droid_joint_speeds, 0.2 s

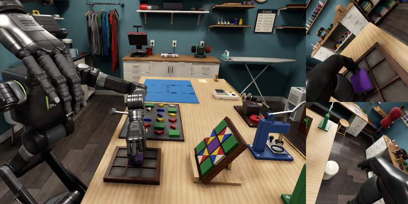R joints 126 45 -76 55 -99 97 -171, 556 -399 417, 0 0 -100, 100 0 0, 96, tips 15 -12 123, 21 106 124, 4 106 125, -13 107 122, -28 104 102. L joints 76 23 -73 93 68 -55 -4, 523 -52 48, 18 -7 -98, -35 93 -13, 48, tips 15 -14 124, 24 -78 125, 7 -78 125, -10 -43 56, -22 -42 51. Torso joints 268. Camera 854 -631 540, -38 85 -36, 91 41 2

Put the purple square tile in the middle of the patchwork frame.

[0.00, 0.00, 0.00, 0.00, 0.00, 0.00, 0.00, 0.00, 0.000, 0.000, 0.000, 0.000, 0.000, 0.000, 0.000, 0.000, 0.000, 0.000, 0.000, 0.000, 0.000, 0.000, 0.000, -0.02, 0.01, 0.00, 0.01, -0.01, 0.01, 0.00, 0.65, 0.000, 0.000, 0.000, 0.000, 0.000, 0.000, 0.000, 0.000, 0.000, 0.000, 0.000, 0.000, 0.000, 0.000, 0.000, 0.000]
